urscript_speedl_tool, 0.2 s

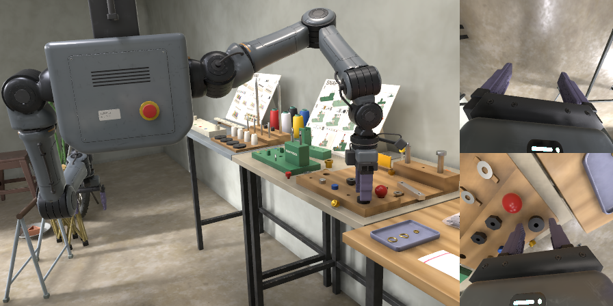R 323 415 1040, -1 100 0, -11 0 -99, 50. L -583 595 1513, 0 100 0, -98 0 -19, 94. Base. Camera 1268, -2 26 96, 100 7 0

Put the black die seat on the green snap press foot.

speedl(in_tool([0.000, -0.001, 0.045, 0.00, 0.00, 0.00]), a=5) # right
rq_move(119) # right
speedl(in_tool([0.000, 0.000, 0.000, 0.00, 0.00, 0.00]), a=5) # left
rq_move(0) # left
set_base([0.000, 0.000, 0.00])
